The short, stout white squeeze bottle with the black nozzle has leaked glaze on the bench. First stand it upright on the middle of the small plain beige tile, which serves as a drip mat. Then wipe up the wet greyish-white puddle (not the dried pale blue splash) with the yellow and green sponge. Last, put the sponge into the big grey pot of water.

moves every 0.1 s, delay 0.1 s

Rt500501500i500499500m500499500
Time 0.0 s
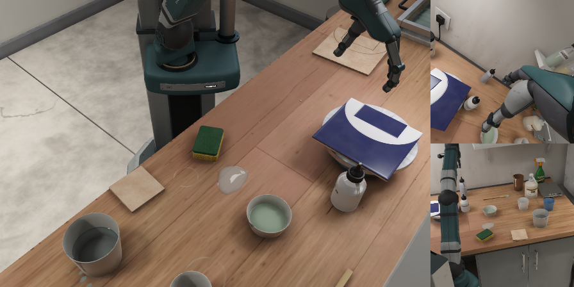C548 R568611398500600500562500421096t515488623i521606624m504606625e498598481

R502507499499498501500t500505501i500495501m500495500
R506519498497494502500i500493501
R510533496495490504500t500506501i500494501m500495500
R513544494493487506500i500497500m500495500
R515552493492485506500t500508501i500496501m500498500
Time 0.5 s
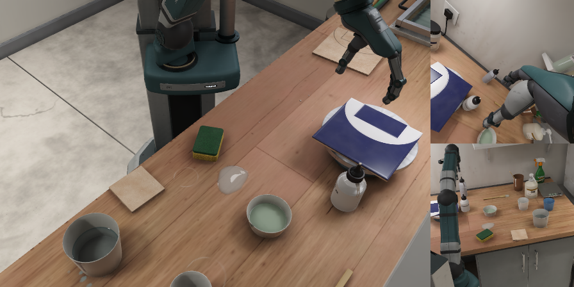C548 R571621396496600494570499428090t515494624i521598626m504601625e498597483

R516554494491485506500t500501500i500501500
R516553494491484506500t500507501i500496501m500498500
R516553494491485507500t500498499i500501499m500499500
R514547494492487506500m500499500
R510534496494490504500t500496499
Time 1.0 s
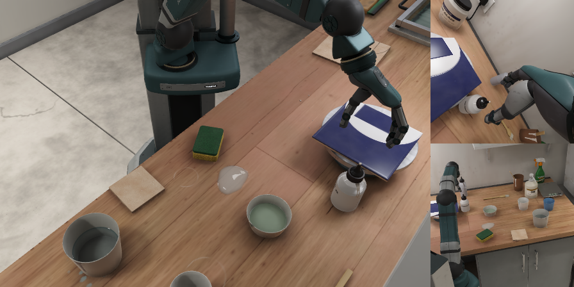C548 R579650392487596476587499451083t515499625i521596626m504598625e500598482

R506520499496494502500t500498500i500501500
R503508500
hold
hold
R499510499500500501500t500502500i500499500
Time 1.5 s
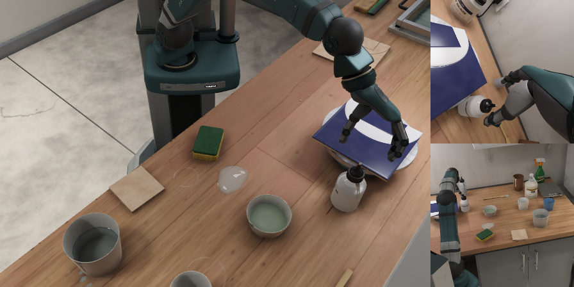C548 R581657391487594470591499458087t515496624i521597625m504598625e502600481

R497521497t500506501i500496501m500498500
R496533494t500504500i500496500m500495500
R496539493499500500500t500506501i500496501m500497500
R496539492499500500500t500500499i500499499m500497500
R495534492499501500500t500505500i500497500m500498500
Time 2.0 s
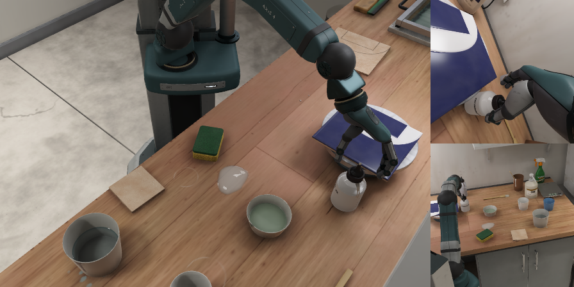C548 R580674388485594469591500458076t515502625i521592626m504594625e504602478

R495528492t500498499i500500499m500499500
R496521493500501500500t500498500i500501500
R498512496
hold
hold
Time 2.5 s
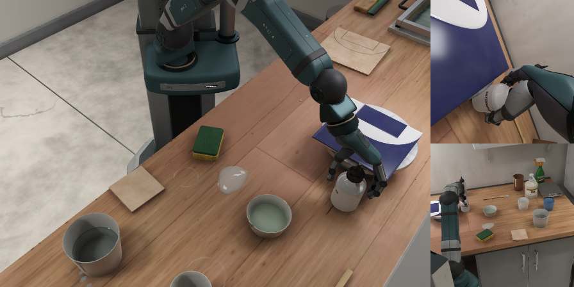C548 R578684385485594469590500456077t515501624i521593625m504593625e505605475

R500500500t500506500i500494500m500494500
Rt500511500i500489500m500488500
Rt500511500i500489500m500488500
Rt500511500i500490500m500490500
Rt500499500i500501500m500500499
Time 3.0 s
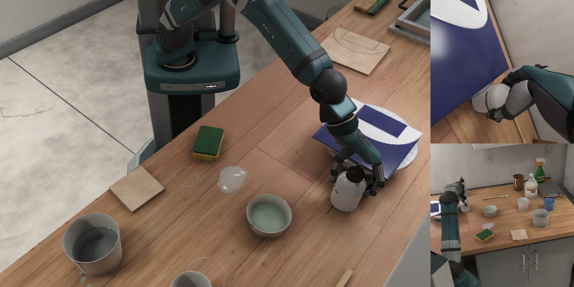C548 R578684385485594469590500456058t515509625i521582626m504582626e505605475

Rt500507500i500497500m500498500
Rt501516499i500492499m500496499
Rt501522498i500487499m500493499
Rt501520497
Rt501521497i499485498m500490498
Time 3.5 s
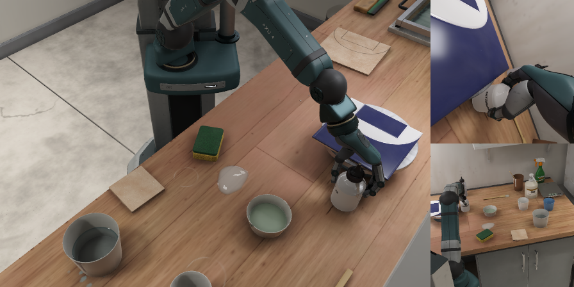C548 R578684385485594469590500456056t515511625i522582626m504583625e505605475

hold
hold
R498488501
R494476501500501500500
R483468501500502500500
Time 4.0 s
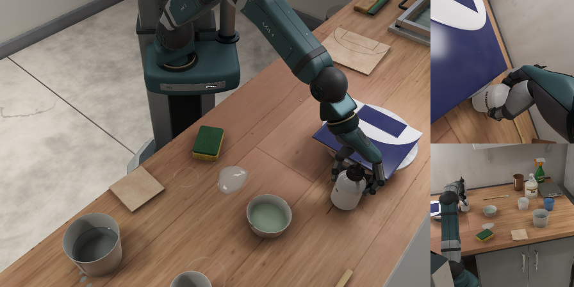C548 R578681385485594469590500456056t515511625i521581625m504582625e505605475

R472467502500504500500
R459473502500505500500t501521497m501494499
R451480503500507500500
R446486503500508500500
R445488502500508500500
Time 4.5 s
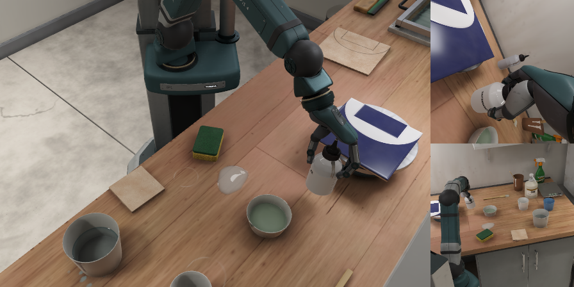C548 R555667387482594471585500447054t515512625i521582625m504579625e491594485

R445490502500508500500
R445491502500509501500
R444492502501509501500
R443493502500510501500
R443495502500510500500
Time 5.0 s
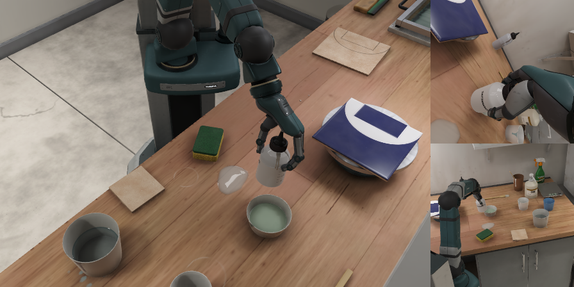C548 R526663388478594474575500434054t515512625i521582625m504579625e479588496

R443496502500510500500
R443498502500511501500
R443500502501511501500
R442502502501512501500
R442504501500512500500
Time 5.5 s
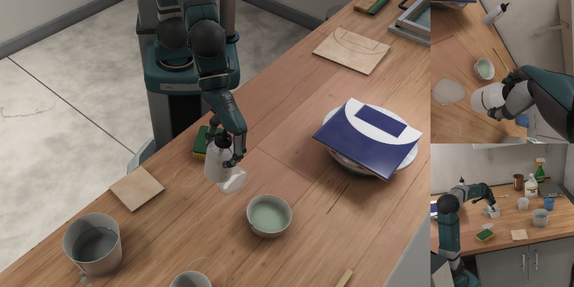C548 R497663390473594480560500420054t515512625i521582625m504579625e472585504

R442505502500512500500
R443506502500512501500
R442507502500512501500
R443508502500512501500
R446511502500512500500
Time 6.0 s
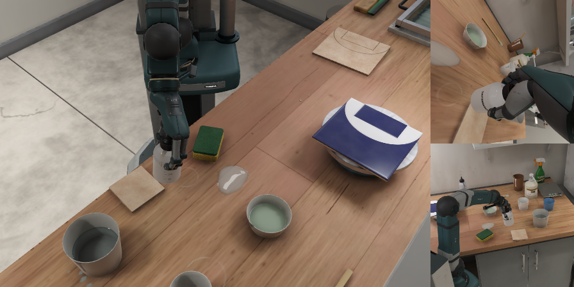C548 R471666392469594485543500410054t515512625i521582625m504579625e470585507

R452516502500511500500
R466518501500507501500
R481518500500503501500
R492512500
hold
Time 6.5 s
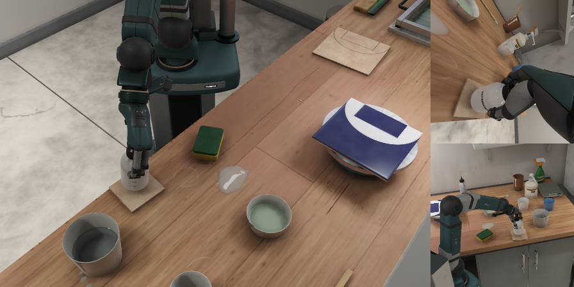C548 R454675393468594489531500405054t515512625i521582625m504579625e467585504

hold
hold
R498500499500503498500
R497501499500507495500
R496502498499510492500
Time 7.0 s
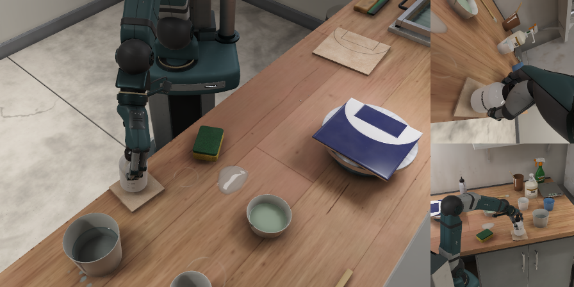C548 R453676392470595491526499403054t515512625i521582625m504579625e467585502

R496503498499512491500
R497507499499509493500
R498510500500505496500t501516498i499489499m500497500
R499507500t500505500i500496500m500499500
Rt500499500i500501500m500501500
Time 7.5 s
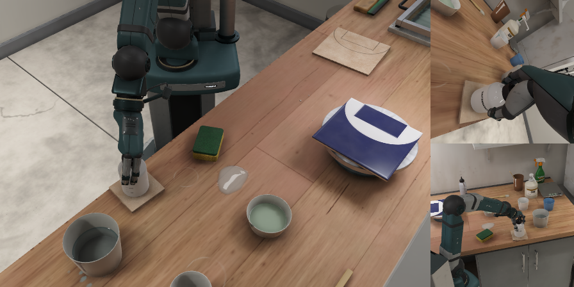C548 R452680392479598494512496401055t515511625i521582625m504580625e466586500

Rt500497500i500503500m500503500
Rt500495500i500504500m500505500
Rt500485500i500513500m500516500
Rt500488499i500515499m500518499
Rt500493499i500509499m500510499
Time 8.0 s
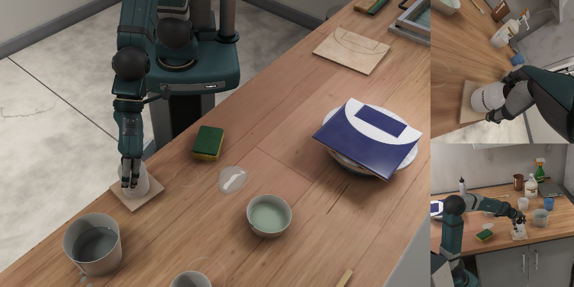C548 R452680392479598494512496401083t515498625i522596626m504595625e466586500

Ri500501500m500502500
Ri500498500
Rm500498500
Ri500499500m500499500
hold
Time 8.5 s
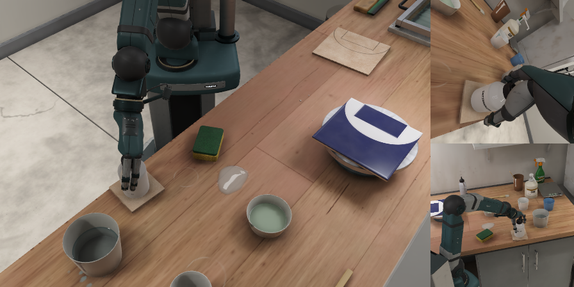C548 R452680392479598494513496401085t515497624i521597625m504597625e466586500

hold
R500498500
R500495500e500494500
R500490500e500489499
R500487500e500485499
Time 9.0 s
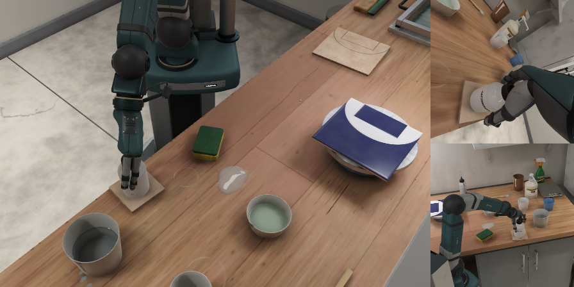C548 R452678392479598494513496401085t515497624i521597625m504597625e466585500

R500484500e500483500
R500479500e500480501
R499476500e500479502
R499474500e500479503
R500477500e500479502
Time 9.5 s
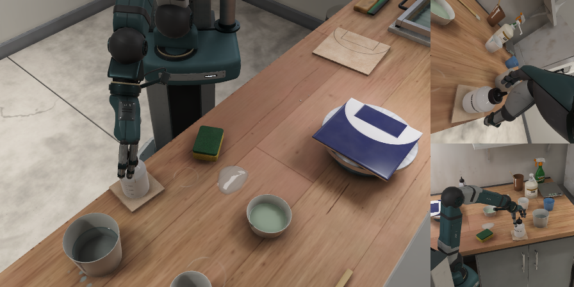C548 R452666392479598494512496401085t515497624i521597625m504597625e467573501

R500480500e500479500
R500479500e500479500
R500478500e500479501
R500479500e500479500
R500480500e500479500
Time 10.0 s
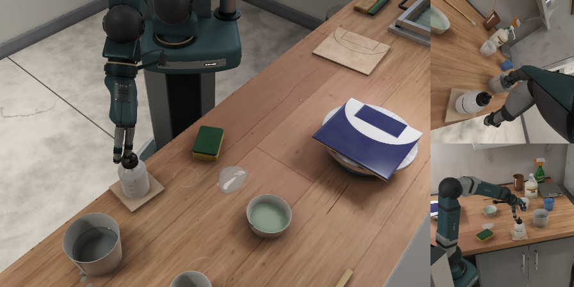C548 R452654392479598494513496401085t515497624i521597625m504597625e467562501

R500481500e500479499
R500479500e500479500
R500478500e500479501
R500478500e500479500
R500480500e500479499
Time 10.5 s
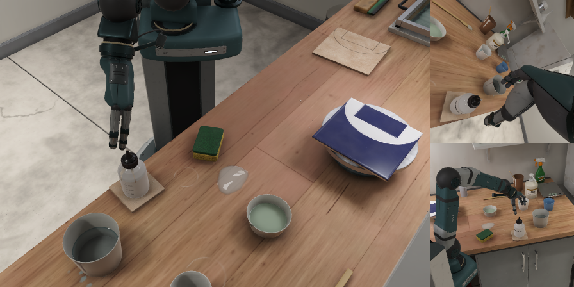C548 R452643392479598494513496401085t515497624i521597625m504597625e467551501

R500479500e500479500
R500479500e500479500
R499478500e500479500
R499480500e500479500
R500479500e500479500
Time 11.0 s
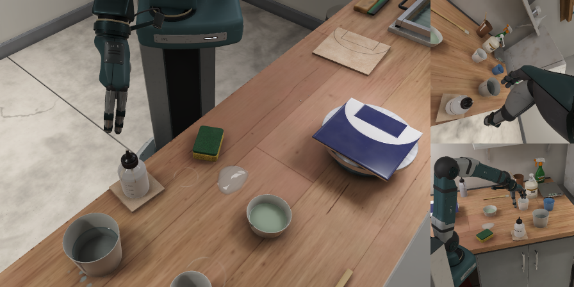C548 R452631392479598494512496401085t515497624i521597625m504597625e467539501

R500480500e500479500
R500480500e500479500
R500480500e500479500
R500479500e500479500
R500478500e500479500
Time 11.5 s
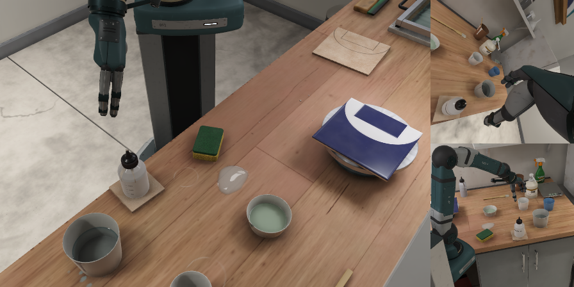C548 R452620392479598494513496401085t515497624i521597625m504597625e467528501

R500478500e500479500
R500479500e500479500
R500480500e500479500
R500479500e500479500
R500479500e500479500
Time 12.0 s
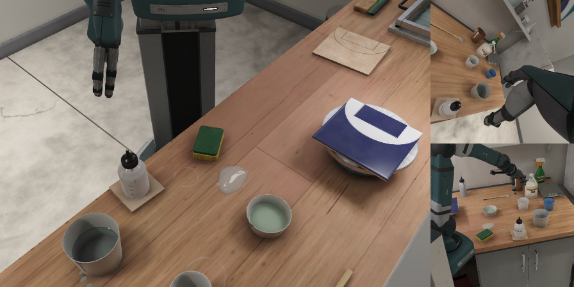C548 R452609392479598494513496401085t515497624i521597625m504597625e467516501

R500481500e500479499
R499485500e500480497
R499489500e500484497
R500493500e500491499
hold
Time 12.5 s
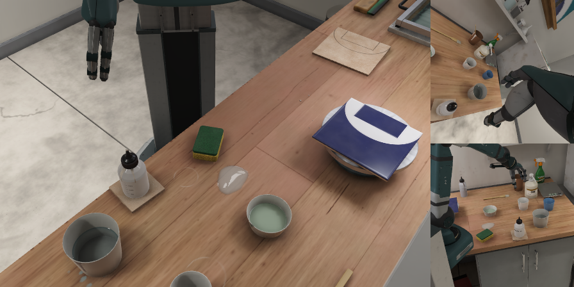C548 R452601392479598494512496401085t515497624i521597625m504597625e466507500

hold
hold
hold
R505509503500498501500t500497500i500503500m500503500
R512521506500495502500
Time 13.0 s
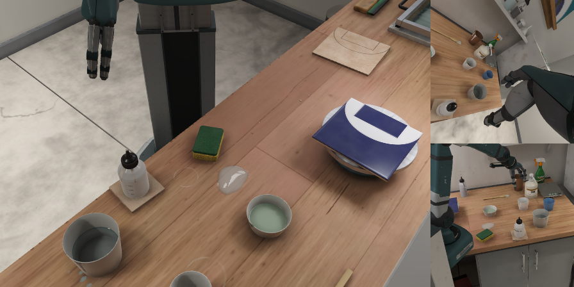C548 R452601392479598493513496401085t515497624i521597625m504597625e466507500

R519532510500492503500
R524540512500490504500
R525544514499489505500
R526545515499488505500
R527545517499488505500
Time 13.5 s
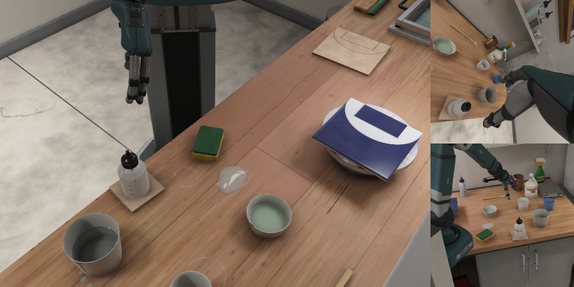C548 R464624399473595488532497405091t515494624i522600625m504599625e468509492

R527545518499487505500
R527544518498487505500
R527543519498486505500
R527543521497486506500
R527543522496485506500
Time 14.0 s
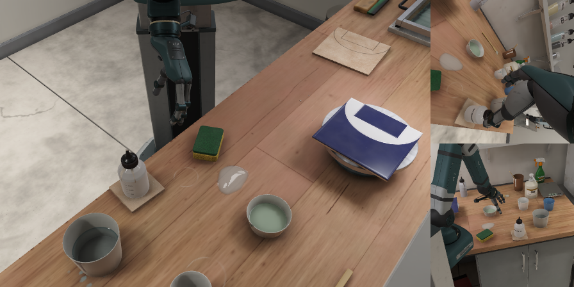C548 R477648409467591477555499416091t515494624i521600625m504599625e473517476

R527542524496485506500
R526541525495484506500
R525539527494484506500
R523536527494484506500
R521532527493485506500
